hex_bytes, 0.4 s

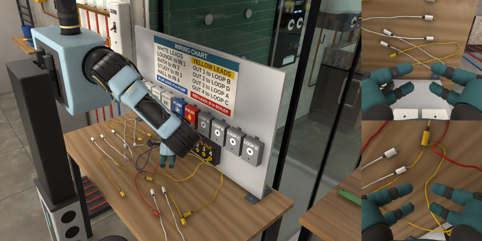R -43 788 1013, 2 100 2, 10 -2 99, 24, tips 19 -20 109, 19 20 109, -19 20 109, -19 -20 109. L -334 681 1431, 3 100 2, -63 0 78, 24, tips 19 20 109, 19 -20 109, -19 -20 109, -19 20 109. Base. Camera 884, 0 49 87, 100 -1 0

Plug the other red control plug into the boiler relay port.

86A2AE82B82383EE43C828008008008008008008008008008008008008017FB7FE800800800C82800800800800800800800800800800800800800800800
